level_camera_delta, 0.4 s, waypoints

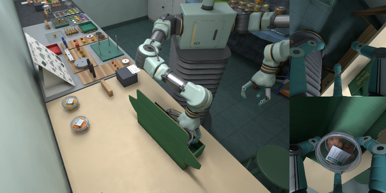R 157 702 423, -15 98 -12, 77 19 61, 82, tips 0 -49 147, 43 25 147, -43 24 147. L 536 641 600, -4 98 -19, 14 -19 -97, 70, tips 0 43 145, 37 -21 145, -37 -21 145. Base. Camera 805, -1 72 70, 100 2 0

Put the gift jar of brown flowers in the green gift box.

R500558500500500500485t500515498i473480493m517490497 L500500500500500500501t500500500i500500500m500500500 B500500500
